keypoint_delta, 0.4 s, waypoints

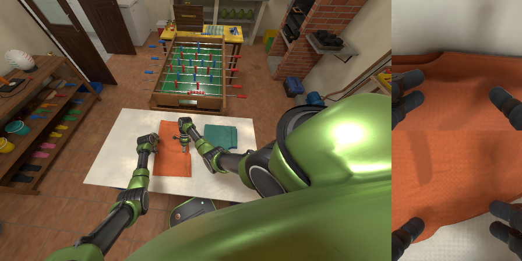R -80 918 427, 1 100 2, 14 -2 99, 64, tips 0 -41 145, 12 40 146, -12 40 146. L -297 917 425, 0 100 0, 6 0 100, 64, tips 0 41 145, 12 -40 146, -12 -40 147. Base. Head -26 57. Camera 968, 0 85 53, 100 0 0

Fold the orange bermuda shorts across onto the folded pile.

R497504488504498491492501501t500500500i500500500m500500500 L500500500500500505500500496t500501500i500500500m500500500 B500500500
